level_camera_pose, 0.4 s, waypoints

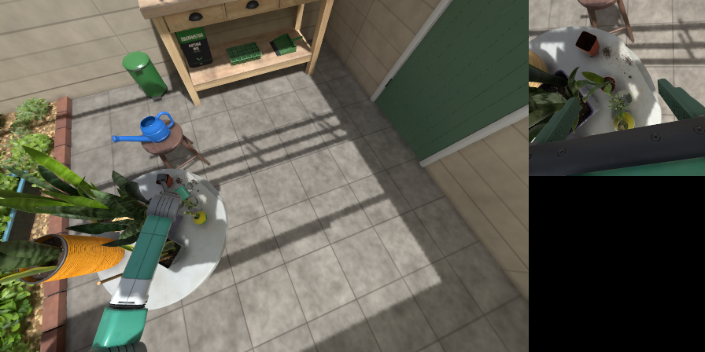R -363 710 202, -30 84 45, 83 0 56, 110. Camera 1527, 0 93 36, 100 0 0
R409677300470584545583500556110

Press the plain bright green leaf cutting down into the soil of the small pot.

R411675298
